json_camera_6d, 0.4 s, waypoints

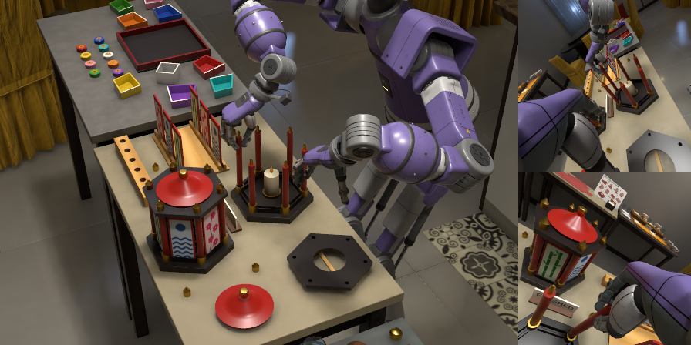R -52 -75 1937, -1 79 62, -97 14 -19, 7, tips 16 34 124, 24 55 125, 6 57 126, -10 43 56. L 143 32 1660, 2 79 61, 69 43 -58, 96, tips 15 12 123, 21 -106 124, 4 -106 125, -13 -107 122. Base. Camera 1270, -2 -79 -61
{"right": {"position": [-0.052, -0.075, 1.937], "rotation": [0.235, 0.601, -0.764, -0.972, 0.140, -0.189], "gripper": 0.007, "thumb": [0.016, 0.034, 0.124], "index": [0.024, 0.055, 0.125], "middle": [0.006, 0.057, 0.126], "ring": [-0.010, 0.043, 0.056]}, "left": {"position": [0.143, 0.032, 1.660], "rotation": [0.720, -0.434, 0.541, 0.694, 0.433, -0.575], "gripper": 0.096, "thumb": [0.015, 0.012, 0.123], "index": [0.021, -0.106, 0.124], "middle": [0.004, -0.106, 0.125], "ring": [-0.013, -0.107, 0.122]}, "base": [0.000, 0.000, 0.000]}

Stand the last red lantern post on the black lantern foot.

{"right": {"position": [-0.051, -0.070, 1.943], "rotation": [0.235, 0.601, -0.764, -0.972, 0.140, -0.189], "gripper": 0.000, "thumb": [0.016, 0.046, 0.120], "index": [0.023, 0.050, 0.123], "middle": [0.005, 0.049, 0.122], "ring": [-0.011, 0.043, 0.056]}, "left": {"position": [0.143, 0.032, 1.660], "rotation": [0.720, -0.434, 0.541, 0.694, 0.433, -0.575], "gripper": 0.096, "thumb": [0.015, 0.012, 0.123], "index": [0.021, -0.106, 0.124], "middle": [0.004, -0.106, 0.125], "ring": [-0.013, -0.107, 0.122]}, "base": [0.000, 0.000, 0.000]}
